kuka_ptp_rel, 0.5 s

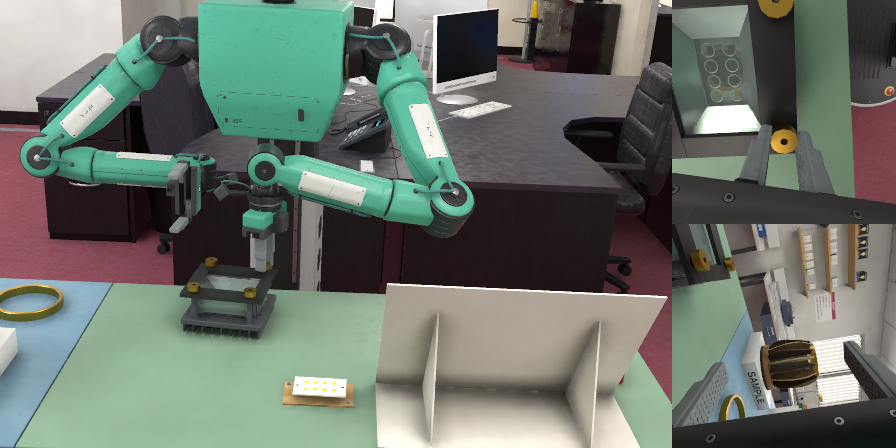R joints 14 48 -97 138 -81 -95 1, 319 -167 180, 100 0 0, 0 0 100, 110. L joints 46 25 -70 117 -126 105 157, 421 50 104, 0 0 -100, -97 24 0, 23. Torso joints 780. Base. Camera 2004 375 805, -93 -11 -35, -13 99 4

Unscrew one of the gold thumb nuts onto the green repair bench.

R: PTP_REL {A1 0.00, A2 -0.09, A3 0.02, A4 -0.19, A5 0.05, A6 0.02, A7 0.07}
L: PTP_REL {A1 8.99, A2 2.25, A3 -9.82, A4 -0.26, A5 5.86, A6 -7.66, A7 -51.87}
L: GRIP(38.2)
SET_torso({t1 1.1})
